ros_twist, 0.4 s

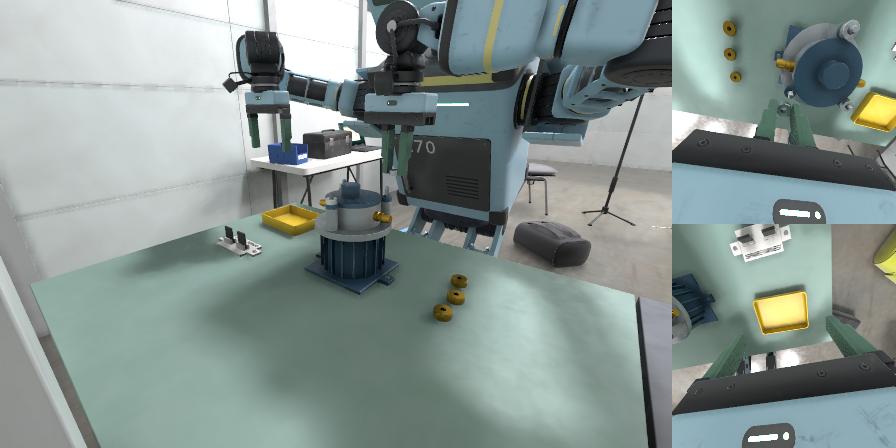R 429 -296 222, 0 0 -100, 0 -100 0, 110. L 432 59 208, 0 -1 -100, 0 -100 1, 19. Base. Camera 915 335 311, -71 -61 -36, -65 76 -1

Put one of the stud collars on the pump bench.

right_twist: {linear: {x: 0.000, y: 0.000, z: 0.000}, angular: {x: 0.00, y: 0.00, z: 0.00}}
right_gripper: {position: 0.110}
left_twist: {linear: {x: -0.122, y: 0.147, z: -0.005}, angular: {x: 0.00, y: 0.00, z: 0.00}}
left_gripper: {position: 0.014}
cmd_vel: {linear: {x: 0.000, y: 0.000}, angular: {z: 0.000}}
